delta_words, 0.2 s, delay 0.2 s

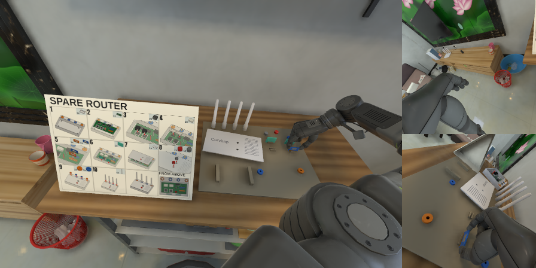R 426 489 441, 0 100 0, -100 0 6, 22, tips 15 21 124, 15 72 126, 6 44 66, -10 40 59, -21 40 53. L -483 203 -154, 0 100 0, 76 0 -65, 96, tips 15 12 123, 21 -106 124, 4 -106 125, -13 -107 122, -28 -104 102. Base. Head -39 40. Camera 530, 5 71 71, 100 -7 0

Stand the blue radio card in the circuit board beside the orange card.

R left 61 up 45 away 4 cw 3 close 15t501507499i501493499m500501498r500501499l500501499 L right 0
